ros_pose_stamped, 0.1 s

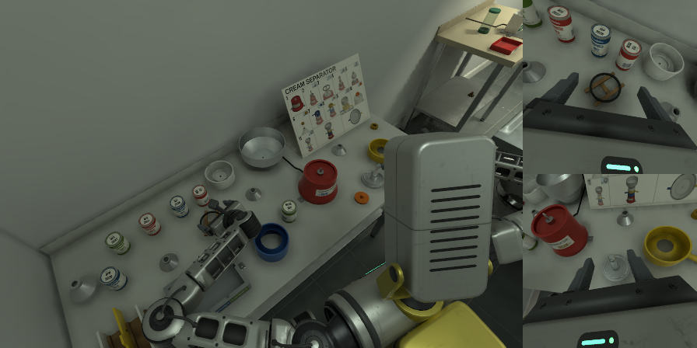R 401 -345 134, 71 32 -63, 41 -91 0, 60. L 521 279 96, 74 32 -60, 39 -92 0, 106. Base. Camera 22 306 873, 58 -24 -78, -45 -89 -6
right_pose: {position: {x: 0.4011, y: -0.3454, z: 0.1339}, orientation: {x: -0.881, y: -0.190, z: -0.423, w: 0.091}}
right_gripper: {position: 0.0596}
left_pose: {position: {x: 0.5210, y: 0.2791, z: 0.0960}, orientation: {x: -0.875, y: -0.178, z: -0.440, w: 0.091}}
left_gripper: {position: 0.1060}
base: {forward: 0.0000, left: 0.0000, turn_left: 0.000}

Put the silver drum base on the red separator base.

right_pose: {position: {x: 0.4007, y: -0.3452, z: 0.1345}, orientation: {x: -0.881, y: -0.190, z: -0.423, w: 0.090}}
left_pose: {position: {x: 0.5242, y: 0.2827, z: 0.0864}, orientation: {x: -0.876, y: -0.186, z: -0.435, w: 0.094}}
base: {forward: -0.0001, left: 0.0000, turn_left: 0.000}
